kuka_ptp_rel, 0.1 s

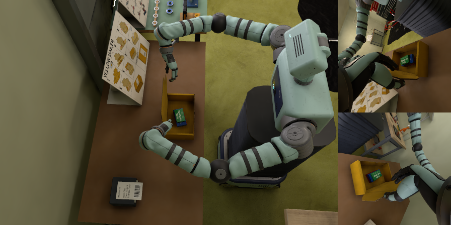R joints 75 45 -43 68 147 -106 -55, 564 -125 1041, 20 22 -95, -51 85 9, 38, tips 13 14 105, 18 65 105, 3 65 106. L joints 73 39 -40 57 145 -114 -66, 577 136 991, 20 -24 -95, 63 78 -6, 38, tips 13 -14 104, 18 -65 105, 4 -65 105. Torso joints 253. Base. Camera 478 605 2183, 6 -42 -90, -100 -6 -4

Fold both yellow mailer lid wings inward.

R: PTP_REL {A1 0.66, A2 -1.69, A3 -0.25, A4 -3.67, A5 1.31, A6 -2.89, A7 -2.68}
R: GRIP(38.3)
L: GRIP(37.8)
